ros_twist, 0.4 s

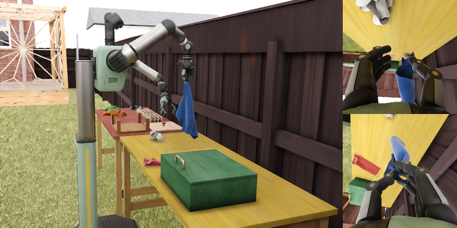R 578 -15 463, 1 0 -100, 89 46 1, 0, tips 0 -11 144, 23 -2 145, 0 6 148, -23 -2 145. L 519 201 201, -1 -64 -77, 100 1 -1, 40, tips 0 29 145, 23 -28 147, 0 -28 146, -23 -27 146. Base. Camera -247 -2083 634, 32 93 -18, 95 -32 1

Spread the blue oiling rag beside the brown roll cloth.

right_twist: {linear: {x: 0.000, y: 0.000, z: 0.000}, angular: {x: 0.00, y: 0.00, z: 0.00}}
right_gripper: {position: 0.000}
right_thumb: {thumb_x: 0.000, thumb_y: 0.000, thumb_z: 0.000}
right_index: {index_x: 0.000, index_y: 0.000, index_z: 0.000}
right_middle: {middle_x: 0.000, middle_y: 0.000, middle_z: 0.000}
right_ring: {ring_x: 0.000, ring_y: 0.000, ring_z: 0.000}
left_twist: {linear: {x: 0.000, y: 0.000, z: 0.000}, angular: {x: 0.00, y: 0.00, z: 0.00}}
left_gripper: {position: 0.040}
left_thumb: {thumb_x: 0.000, thumb_y: 0.000, thumb_z: 0.000}
left_index: {index_x: 0.000, index_y: 0.000, index_z: 0.000}
left_middle: {middle_x: 0.000, middle_y: 0.000, middle_z: 0.000}
left_ring: {ring_x: 0.000, ring_y: 0.000, ring_z: 0.000}
cmd_vel: {linear: {x: 0.000, y: 0.000}, angular: {z: 0.000}}
